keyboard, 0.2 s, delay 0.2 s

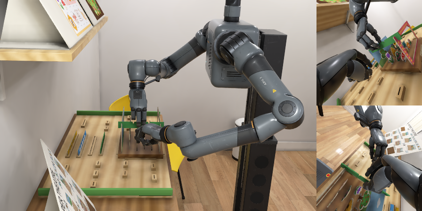R -53 537 1400, 1 98 17, 5 17 -98, 18, tips 17 25 124, 25 59 125, 6 59 125, -12 33 67. L -33 582 1279, -40 85 35, 64 53 -56, 5, tips 19 -52 119, 26 -73 125, 6 -73 125, -12 -33 68. Base. Camera 704, 1 31 95, 100 -3 0

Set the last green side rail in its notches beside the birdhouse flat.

R> a1 r16 e5 x3 L> x1
